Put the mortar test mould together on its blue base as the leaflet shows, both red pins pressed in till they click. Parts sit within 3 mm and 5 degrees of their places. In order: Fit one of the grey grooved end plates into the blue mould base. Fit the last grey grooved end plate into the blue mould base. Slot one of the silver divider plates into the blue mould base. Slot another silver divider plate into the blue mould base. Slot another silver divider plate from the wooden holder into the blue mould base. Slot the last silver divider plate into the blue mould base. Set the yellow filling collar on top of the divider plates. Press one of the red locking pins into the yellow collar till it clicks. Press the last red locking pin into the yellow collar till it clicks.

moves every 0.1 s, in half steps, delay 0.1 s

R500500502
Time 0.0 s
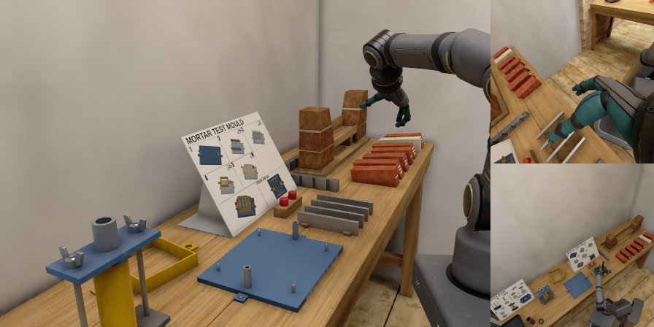C516 R581546508473564572590543496080t513490603i518589604m503590605e598516401

R498496502
R498484502e500484500
R498466502e500466500
R500450502e500452500
R500440502e500448500
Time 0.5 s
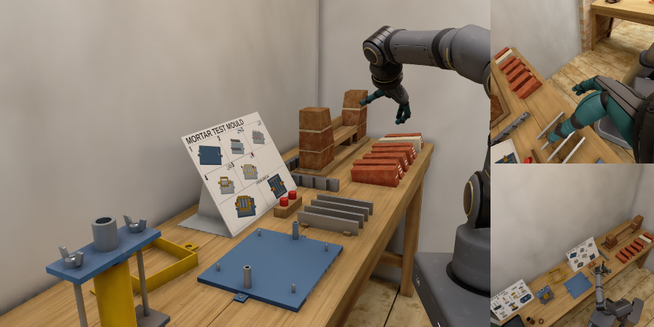C516 R581543508473564572590543496080t513490603i518589604m503590605e598514401

R500442500e500448500
R498446500e500448500
R498446502e500448500
R498448502e500448500
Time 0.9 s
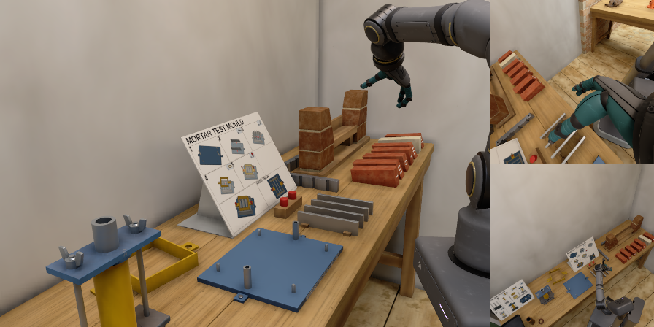C516 R581533508473564572590543496080t513490603i518589604m503590605e598504401

R500448502e500448500
R500456502e500450498
R500470502e500458498
hold
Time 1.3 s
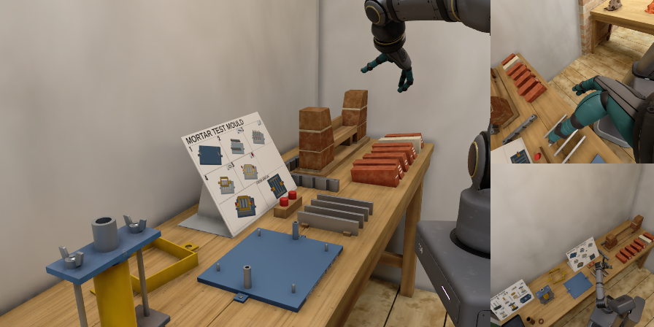C516 R581523508473564572590543496080t513490603i518589604m503590605e598495401

hold
hold
hold
hold
R498498502493500496500t500502501i500498501m500498500
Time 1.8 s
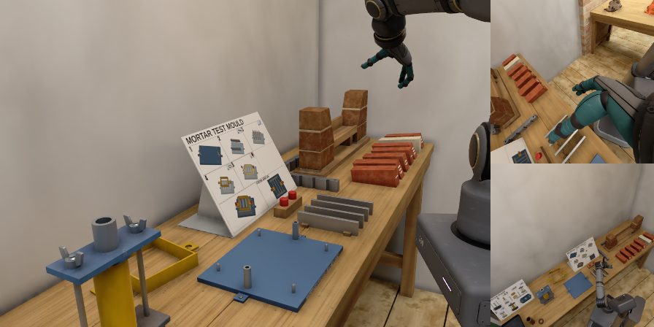C516 R581522508473564572590543496080t513490603i518589604m503590605e598492401

R498498502483500492500t500507501i500493501m500492500
R497498503471500490500t500511501i500489501m500488500
R497496505464500486500t500513500i500488500m500488500
R496498507458500485500t500512500i500489500m500488500
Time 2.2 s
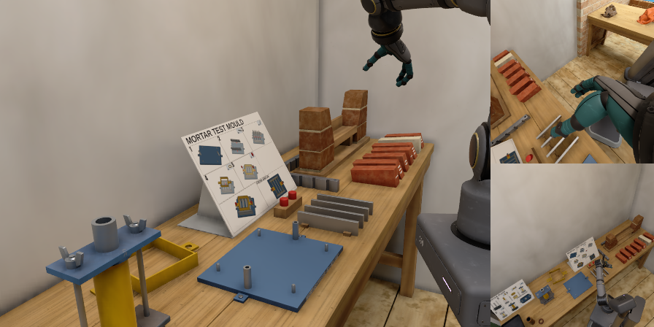C516 R581522508476573564592538491069t513498605i518580606m503581605e598490405

R496502507458500485500t500511500i500490500m500489500
R496510507458500485500t500511500m500495500
R499520506462500486500t500503500i500499500
R499530506472500488500t500504500i500498500m500498500
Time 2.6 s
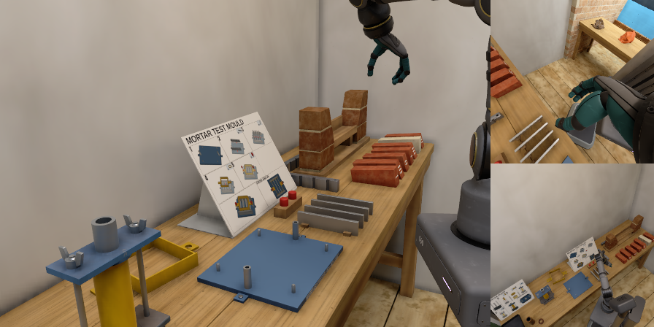C516 R581523508484589542595525483045t513511605i518569606m503570605e602486421

R499536504481500492500t501516498i500489499m500493499
R498528502t500499500i500498500m500498500
Rt500496500i500501500
hold
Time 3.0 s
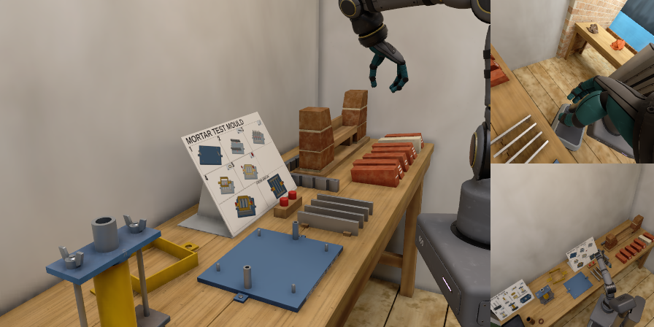C516 R581529508488594532596519480035t513518604i518564605m503566605e605485431

R498500500
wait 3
R498500502
hold
hold
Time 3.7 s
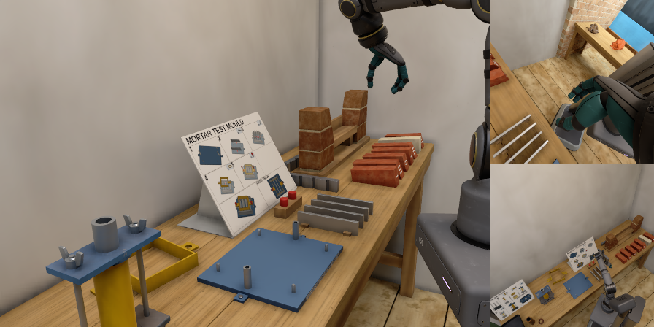C516 R581529508488594532596519480043t513511604i518567605m503568605e605485431

R498498502
hold
hold
hold
B500498496
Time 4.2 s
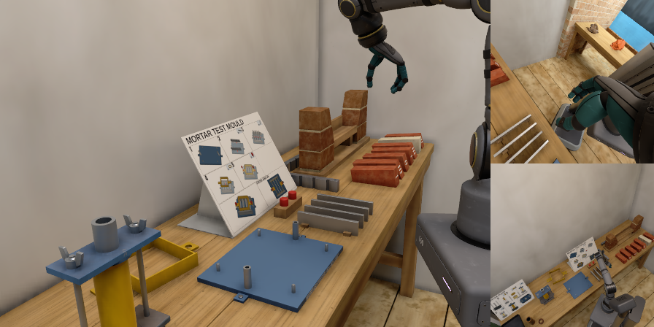C516 R581529508488594532596519480043t513511604i518567605m503568605e605485432

B500493485
B500485469
B500478453
B499473441
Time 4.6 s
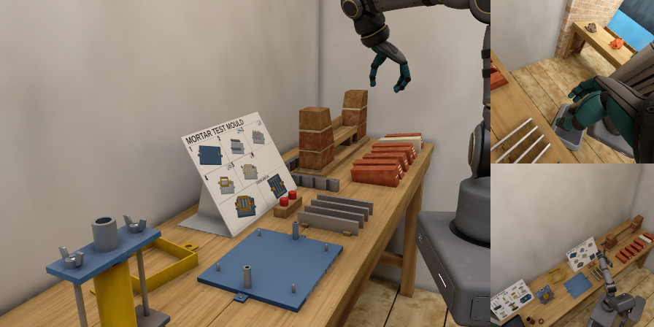C516 R585529513490594533595519476043t513511604i518567605m503568605e606485436

B499470434
B499468431
B499469432
B499472439
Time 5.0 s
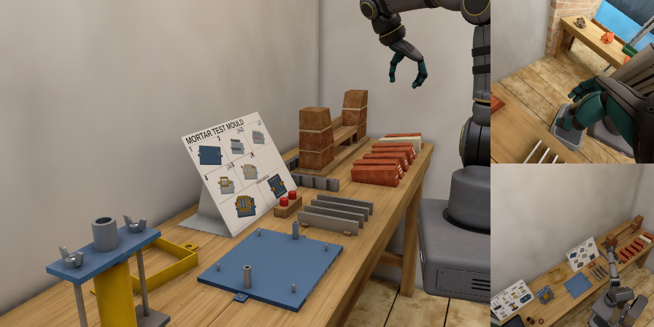C516 R605529532496594534589519458043t513511604i518567605m503568605e611485452

B500476449
B500483463
B500491480
hold
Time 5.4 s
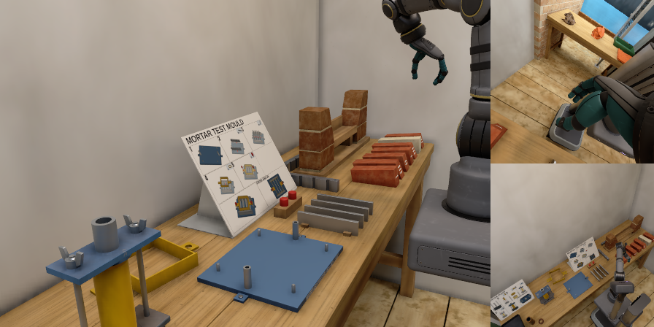C516 R624529545501594534581519445044t513511604i518567605m503568605e617485464

hold
hold
hold
hold
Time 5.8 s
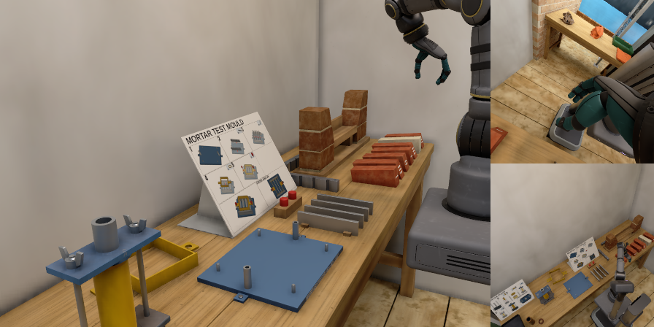C516 R625529545502594534581519444044t513511604i518567605m503568605e617485465

R488494508498492498500
R476490515498484498500
R459490528497472495500
R447492538497464495500
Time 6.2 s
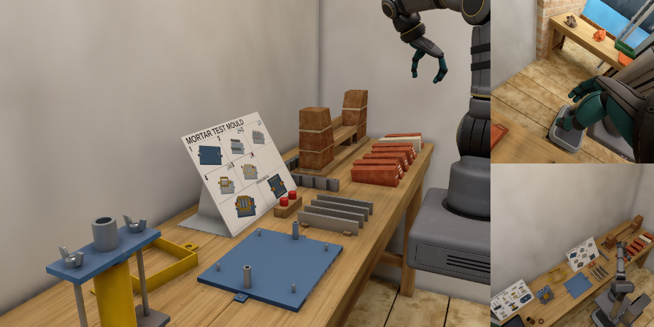C516 R622528546501594534584518449044t513511604i518567605m503568605e618485466

R437496544495460493500
R433498545497458493500
R430500549497456493500
R428500550499456496500
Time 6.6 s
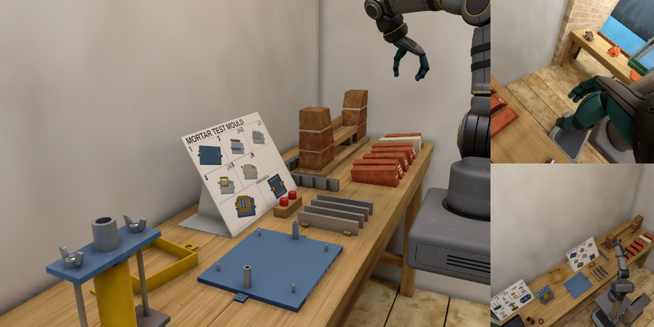C516 R611527554496595531595513472044t513511604i518567605m503568605e623487474

R426502552499456496500e507524565
R426504552499456496500
R424506551499456496500
R424508551501458496500
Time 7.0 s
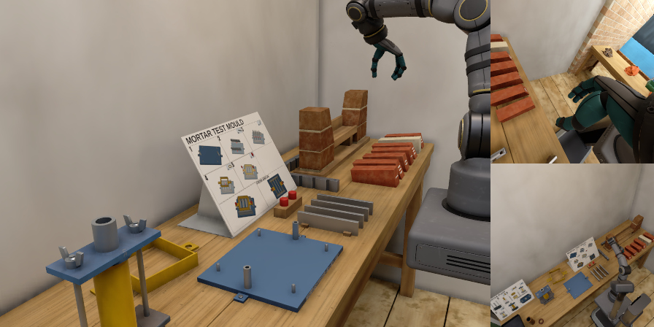C516 R598528563491596527600509499044t513511604i518567605m503568605e624491486

R424512551501458496500
R424514551503456497500
R424518551503456497500e476530544
R424522551502456498500
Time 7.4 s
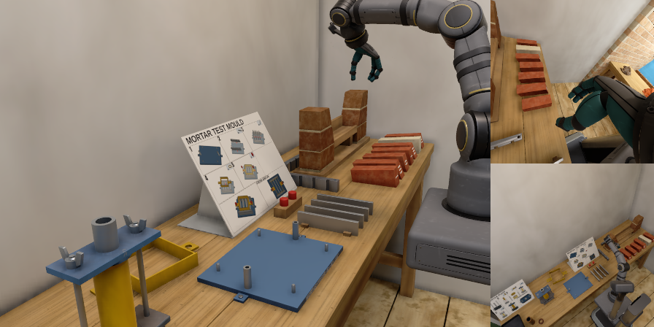C516 R584530572487596524597507525044t513511604i518567605m503568605e620496495

R424528551502456498500
R426536552504456499500
R426546550504456499500
R428556550504456499500
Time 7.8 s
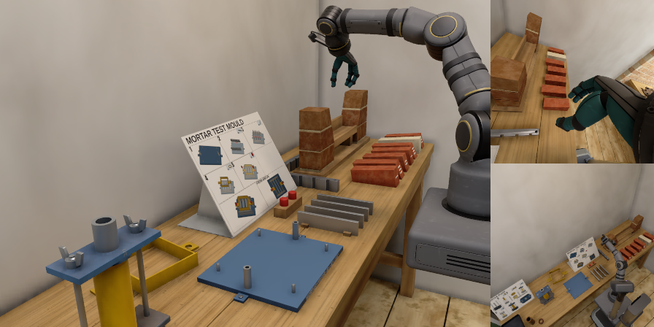C516 R570535581482596521586505551044t513511604i518567605m503568605e614502502

R430572549506458499500e487540534
R435586545506458501500
R443600539506462501500
R452610533504468501500
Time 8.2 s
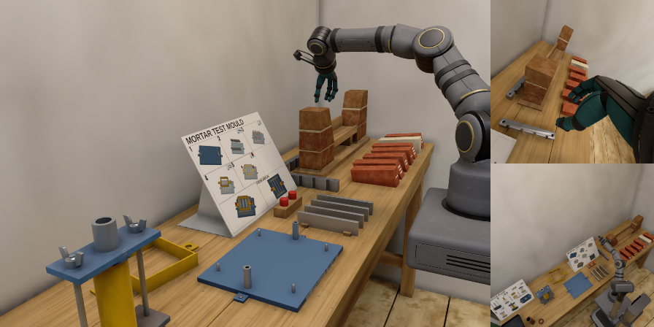C516 R558549589478596518570502571044t513511604i518567605m503568605e611509508

R462616527504474501500
R471622520504478501500e500542527
R478624516503484503500e502544527
R485626511503488503500e501544525
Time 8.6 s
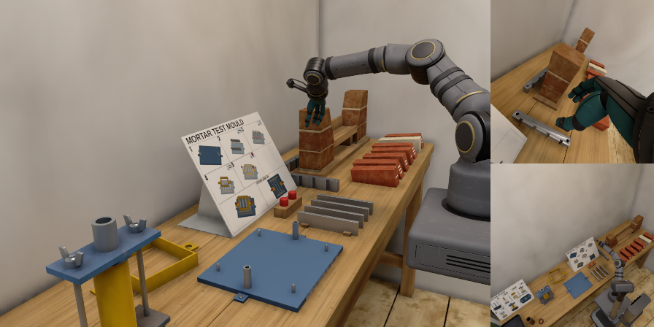C516 R551570594476596516557500582044t513511604i518567605m503568605e609516513

R488626508502490502500e495546523
R493624505e492550521
R495618503500496500500e488552518
R498610502502496500500e486550516
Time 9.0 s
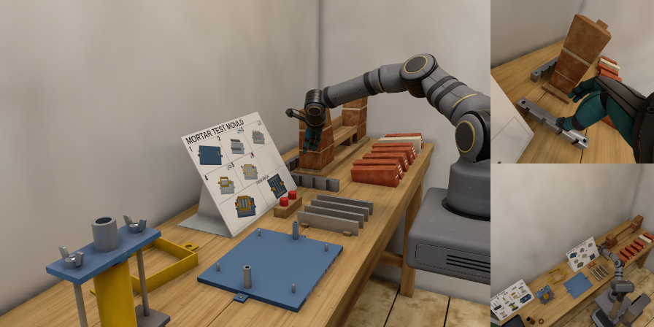C516 R549593596474595516553500585044t513511604i518567605m503568605e609525518

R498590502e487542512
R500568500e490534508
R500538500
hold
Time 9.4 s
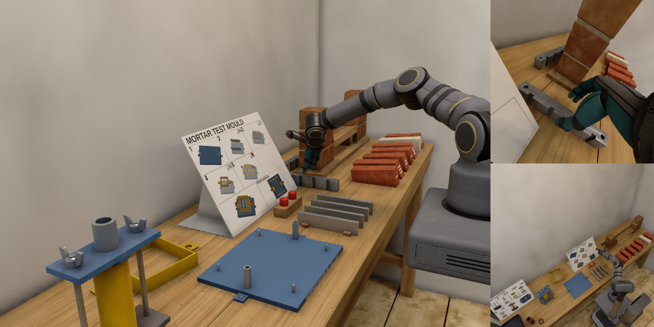C516 R548609596474595516552500586044t513511604i518567605m503568605e606533520

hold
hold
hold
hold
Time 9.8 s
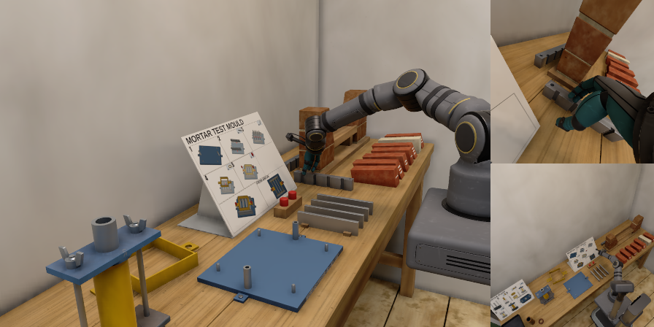C516 R548610596474595516552500586044t513511604i518567605m503568605e606534520

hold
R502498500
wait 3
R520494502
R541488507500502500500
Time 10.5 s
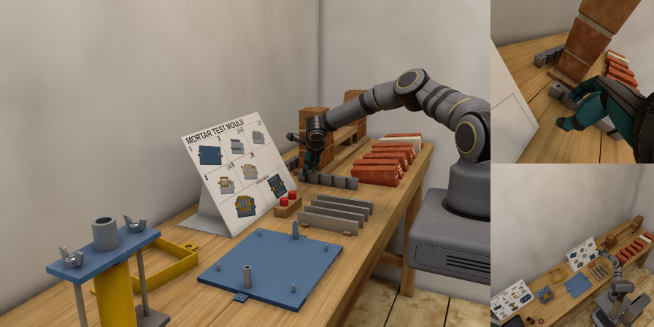C516 R549610596474595516552500586044t513511604i518567605m503568605e606534520

R571488513
R585494514500504500500
R579504513
R557508510
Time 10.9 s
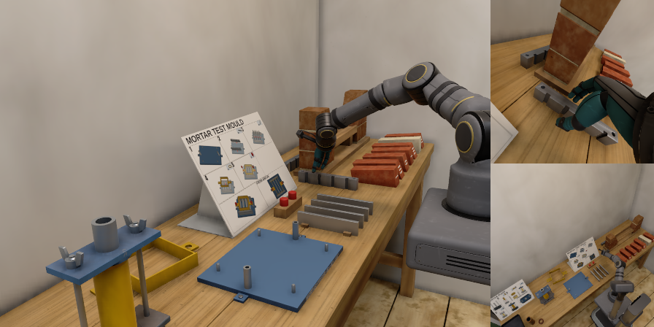C516 R559608598474595517553500585044t513511604i518567605m503568605e613530520

R530508504498502500500
R512504502
hold
hold
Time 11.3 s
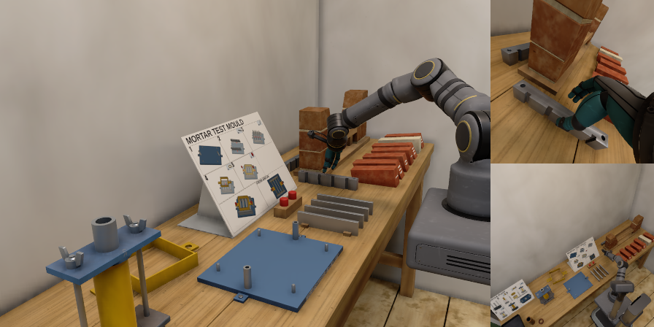C516 R567609599474595517554500584044t513511604i518567605m503568605e617528520

hold
R500514498i500501500e503512505
R500530498
R500542500
R500542500
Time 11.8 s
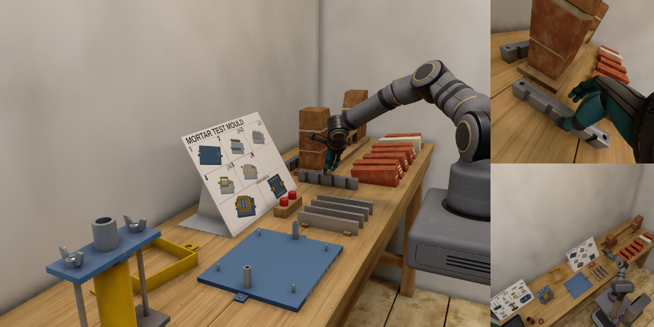C516 R567612599474595516554500584044t513511604i518568605m503568605e617530521

R500538500
R498532500
R498520500
hold
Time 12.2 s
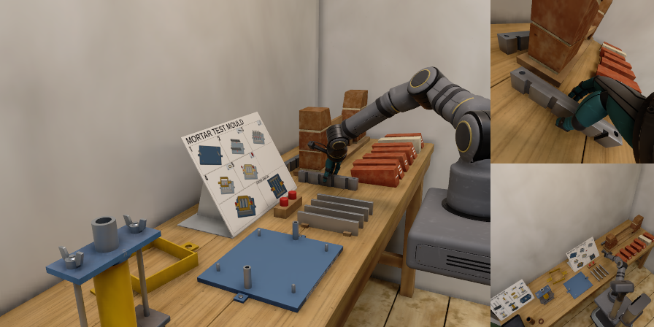C516 R567619599474595516554500584044t513511604i518568605m503568605e616534522

R500500500
hold
hold
Rt502513500i500488500m500488500
Rt502520500i501488501
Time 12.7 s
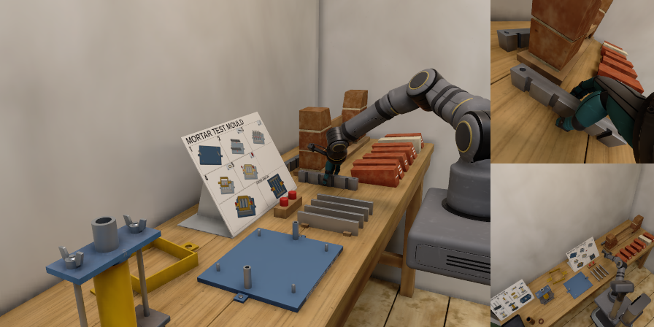C516 R567620599474595517554500584044t513511604i518568605m503568605e616535522

Rt504530493i501482496m500483494
Rt505532486i500483495m501484493
Rt505532483i499483494m501484492
Rt504532483i499483494m501484492
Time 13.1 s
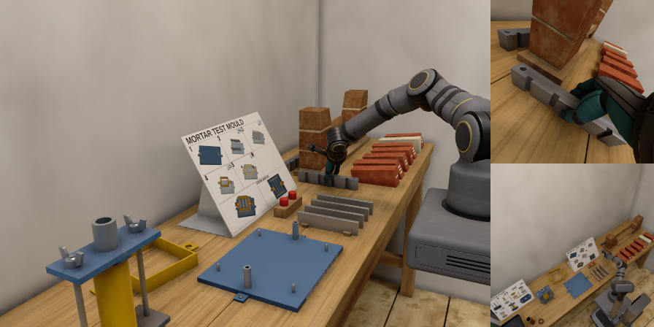C516 R567620599474595516554500584018t515526604i519556605m504556604e616535522

Rt503532483
hold
Rt502532482
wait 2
R500478502
R500458500
R497432497502496500500
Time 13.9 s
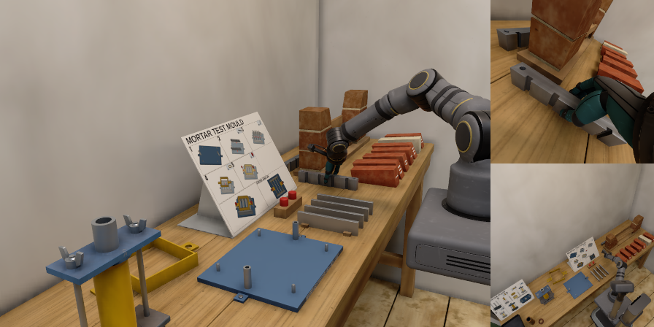C516 R567620598474595516554500584018t515526603i521556605m505556604e616535522

R493414486502492500500e521448486
R483396466502484500500e527434479
R467398442500474500500
R452434418498466500500t506514490
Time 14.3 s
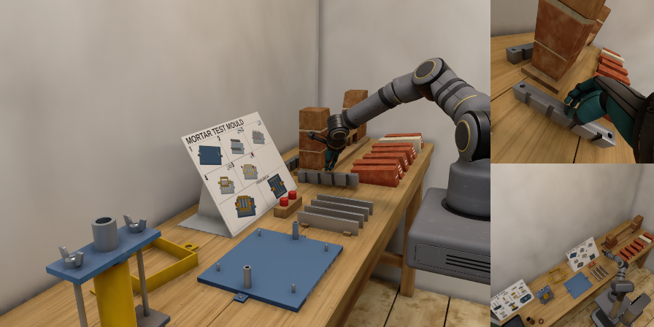C516 R565607597473595516550499586000t514544596i520547602m505547599e619526519

R442460406498462500500
R447478415498466500500
R468488446t505513490
hold
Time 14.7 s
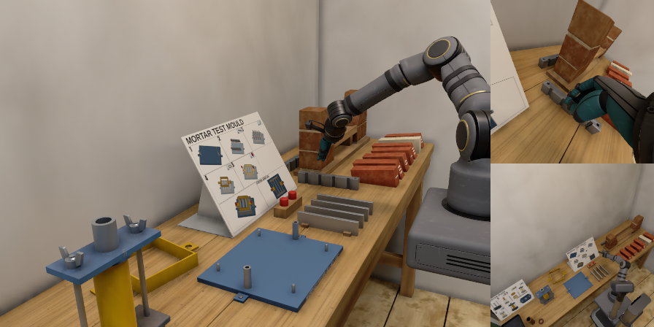C516 R556596582470595510531499595000t515545596i520548602m505543597e621515513

R499502496498498500500
hold
hold
R512492519500506500500t500490506i498507503m499512507
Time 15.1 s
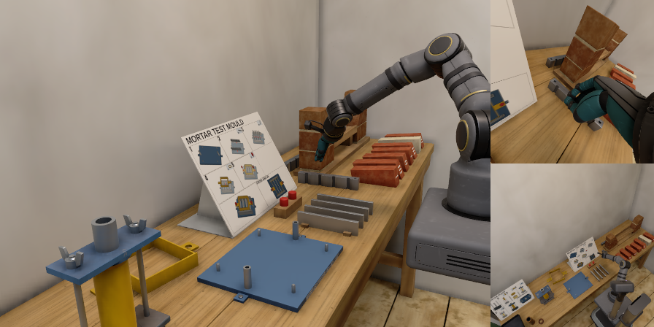C516 R554596579470595509527500596000t515545595i520548602m505542597e621513513

R526488540500514500500t497470510i498513503m499515507
R545496569500522500500t498468508i499518502m500520506
R554512583500528500500t498473504i499515500m499518503
R551544578500526500500t499486501i499509500e496552530
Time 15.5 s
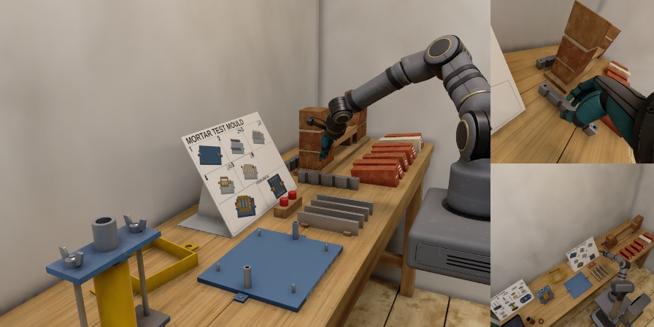C516 R560595587471595511536500593028t513520604i519562605m504559604e622515513

R540568562500520500500e491562533
R523574536500512500500e490556527
R511562517
R503536505
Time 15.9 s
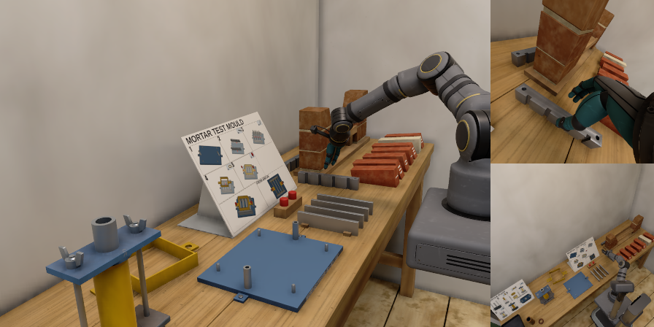C516 R567606597473595514547501589045t512510605i518568605m503568605e620524519

R500516500
hold
hold
hold
hold
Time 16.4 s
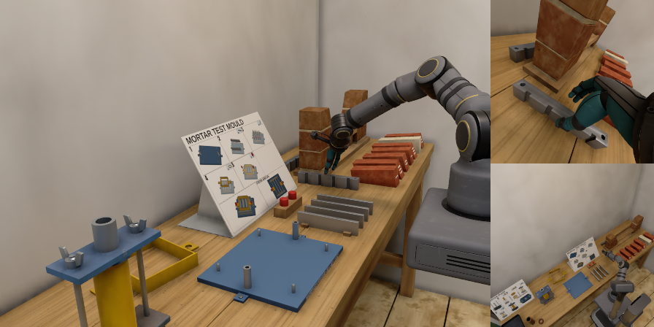C516 R567610598473595514547500588045t512510605i518568605m503568605e620527520

hold
R498500500
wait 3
R500514500
R500530500
R500542500
R498542500
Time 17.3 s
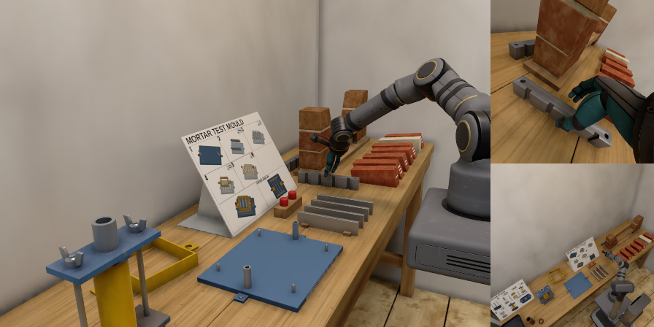C516 R567613598473595514547500588045t512510605i518568605m503568605e619528520

R498538500
R500530500
R500520500
hold
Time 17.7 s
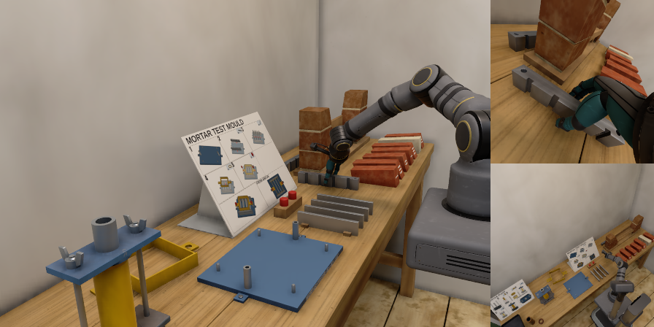C516 R567620598473595514547500588045t512510605i518568605m503568605e617532521

hold
hold
Rt503507500i500494500m500494500
Rt502520500i501491502m500490502
Rt503526497i501482497m500483495
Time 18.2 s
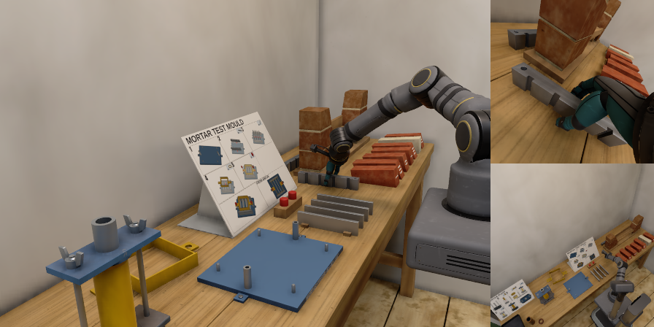C516 R567620598473595514547500588040t514513605i518566605m503566605e617533522

Rt504533488i500482496m501483494
Rt505532484i499482495m501484493
Rt504532483i499483494m501484492
Rt503532482
hold
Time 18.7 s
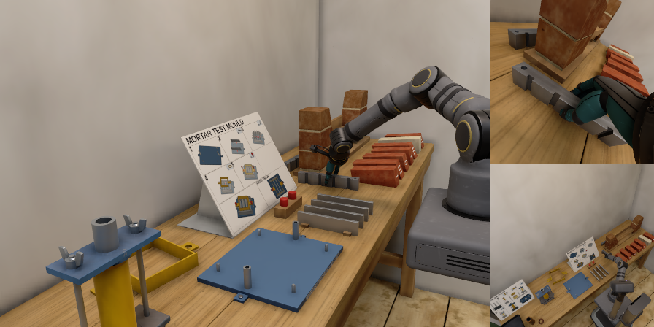C516 R567621597473595514547500588018t515527604i520557605m504557604e617533522

R500496500500502500500
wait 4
R500494500
hold
hold
R500486500
R500480500
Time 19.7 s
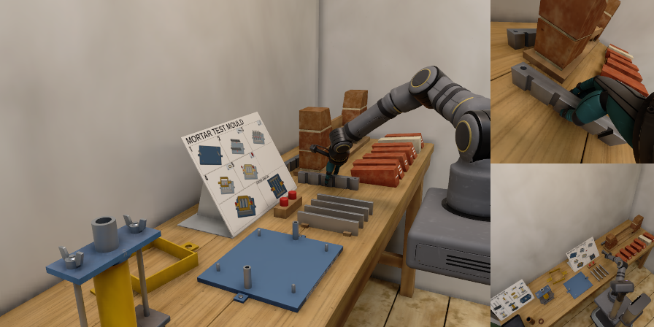C516 R567621598473595514547500588018t515527604i520557605m504557604e617533522

R500474500
R500470500
R502466498
R502458498
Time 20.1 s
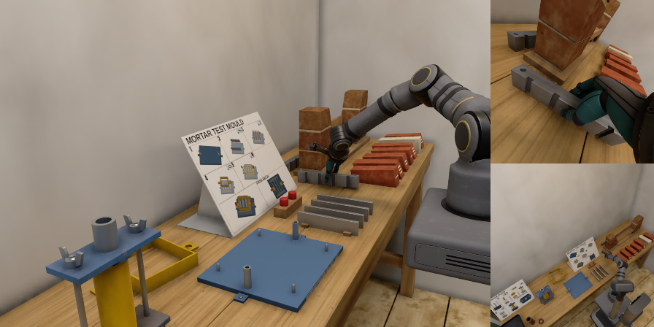C516 R567619598473595514547501588018t514527604i520557605m504557604e617532521

Re511488498
hold
R503488497
hold
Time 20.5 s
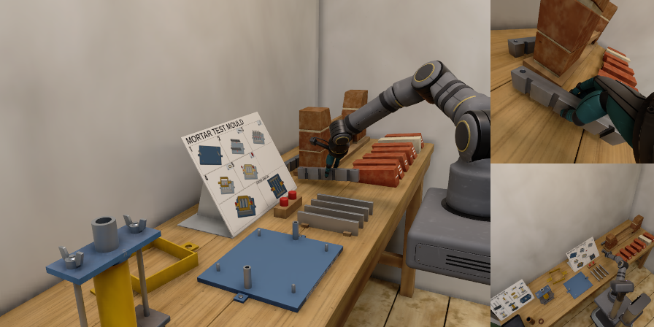C516 R567615598473595514547500588018t514526604i520557605m504557604e619530521

hold
hold
hold
R500490498
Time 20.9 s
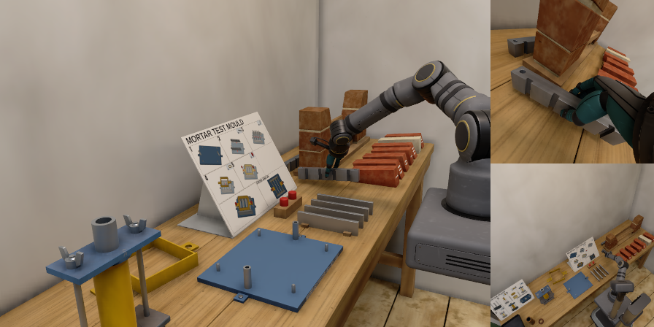C516 R567614598473595514547500588018t514527604i520557605m504557604e619530521

R501492496
hold
hold
hold
